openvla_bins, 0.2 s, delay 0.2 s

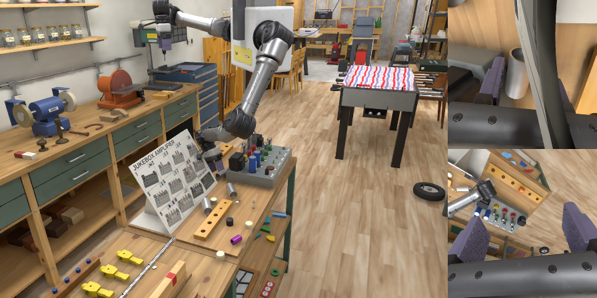R -280 -488 1561, 2 91 41, -36 -37 86, 94. L -34 97 1615, 34 93 11, -68 17 71, 43. Base. Camera 808, -2 -91 -41

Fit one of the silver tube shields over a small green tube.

128 128 128 128 128 128 255 130 136 129 128 128 128 118 128 128 128
